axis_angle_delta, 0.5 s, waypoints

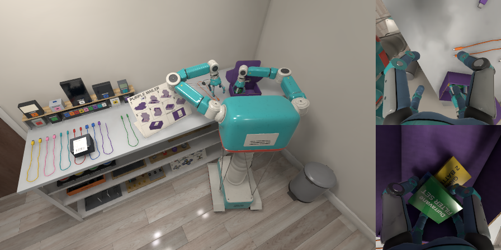R 500 -28 33, 1 0 -100, -85 52 -1, 85, tips 0 -54 123, 29 0 122, 0 44 123, -25 0 122. L 349 196 169, 3 -24 -97, 57 80 -18, 94, tips 0 54 123, 53 0 123, 0 -54 123, -54 0 123. Base. Camera -756 462 973, 68 -3 -73, -4 -100 0

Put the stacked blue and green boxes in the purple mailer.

right position: 0.0 0.0 0.0; rotation: -0.99 -0.09 0.08 0.2; gripper: 9.3; thumb: 0.0 -0.5 0.0; index: 0.5 0.0 0.0; middle: 0.0 0.5 0.0; ring: -0.5 0.0 0.0
left rotation: -0.14 -0.37 -0.92 0.4; gripper: 9.5; thumb: 0.0 0.1 0.0; index: 0.0 0.0 0.0; middle: 0.0 0.0 0.0; ring: -0.1 0.0 0.0
base: -0.1 0.0 0.0
